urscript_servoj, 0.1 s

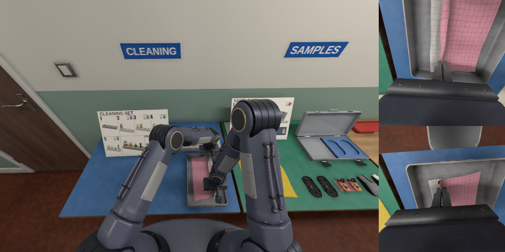R joints -23 53 -17 128 -55 7 66, 327 -131 33, 0 1 -100, -3 100 1, 2. L joints -29 82 5 57 -28 55 51, 521 -125 33, -1 1 -100, -3 100 1, 3. Torso joints 590. Base. Camera 55 -3 805, 70 -2 -71, -2 -100 0
servoj([-0.4005, 0.9333, -0.2882, 2.2302, -0.9545, 0.1289, 1.1436]) # right
rq_move(250) # right
servoj([-0.4993, 1.4346, 0.0945, 0.9998, -0.4948, 0.9600, 0.8945]) # left
rq_move(249) # left
set_torso([0.590])
set_base([0.000, 0.000, 0.0000])

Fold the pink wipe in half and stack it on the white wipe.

servoj([-0.4023, 0.9604, -0.3264, 2.2266, -0.9694, 0.0880, 1.1417]) # right
rq_move(255) # right
servoj([-0.5066, 1.4654, 0.0941, 0.9660, -0.4931, 0.9593, 0.8962]) # left
rq_move(242) # left
